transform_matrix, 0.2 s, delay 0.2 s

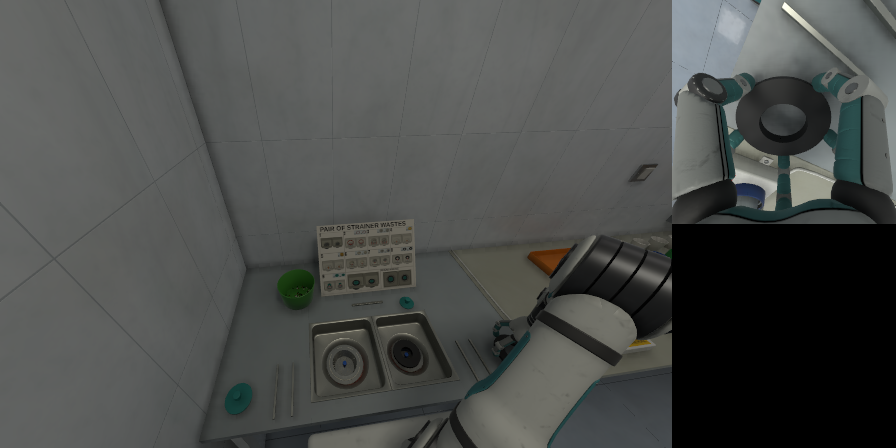R 315 -449 896, 0 0 -100, 94 -35 0, 110, tips 0 -64 147, 59 -20 147, 37 50 146, -37 51 147, -60 -20 147. Base. Camera 29 172 1649, 82 -10 -57, -13 -99 0
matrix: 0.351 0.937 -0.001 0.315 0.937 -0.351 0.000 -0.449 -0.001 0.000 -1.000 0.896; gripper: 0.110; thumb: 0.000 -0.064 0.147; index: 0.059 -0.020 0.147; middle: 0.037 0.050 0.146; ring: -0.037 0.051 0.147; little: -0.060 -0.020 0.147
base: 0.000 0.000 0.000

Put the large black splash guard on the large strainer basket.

matrix: 0.274 0.962 -0.002 0.327 0.962 -0.274 0.000 -0.373 -0.001 -0.001 -1.000 0.897; gripper: 0.095; thumb: 0.000 -0.056 0.146; index: 0.046 -0.015 0.146; middle: 0.029 0.039 0.145; ring: -0.030 0.041 0.146; little: -0.047 -0.015 0.146
